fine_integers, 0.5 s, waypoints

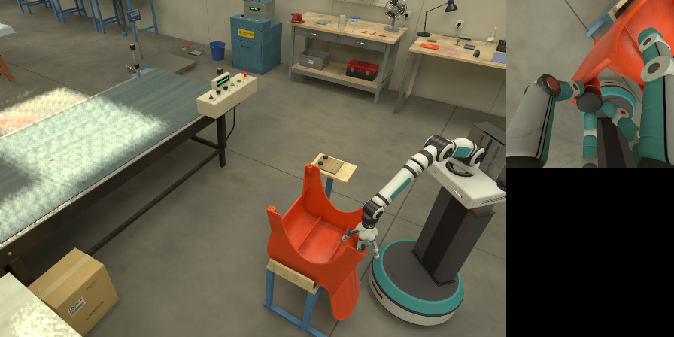R 710 202 490, 0 0 -100, -81 -59 0, 31, tips 0 -25 147, 90 -29 145, 14 18 147, -13 19 146, -90 -29 145. Base. Camera 1503 1125 1840, -20 -76 -62, -97 25 0
70998,20152,49037,27969,-14257,5,3134,0,-2462,14651,8961,-2941,14528,1379,1838,14672,-1325,1931,14606,-8973,-2905,14481,0,0,0

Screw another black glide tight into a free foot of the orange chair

70945,20217,49295,31352,756,5,3981,0,-2886,14531,8950,-2941,14536,1638,2196,14592,-1508,2251,14604,-8942,-2891,14496,4,25,0
